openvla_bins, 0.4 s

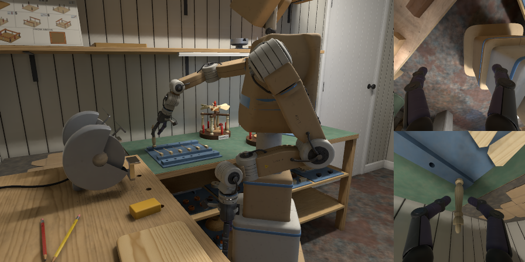R -231 16 1509, -43 79 43, -46 22 -86, 33, tips 0 -25 146, 0 25 147. L 100 360 861, 2 97 24, 22 -24 95, 126, tips 0 75 146, 0 -74 147. Base. Camera 1263, -1 -97 -24

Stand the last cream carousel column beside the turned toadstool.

118 131 134 128 128 128 68 128 128 128 128 128 128 128 128 128 128 128 128 255 128 128 128 128 128 128 128 128 128
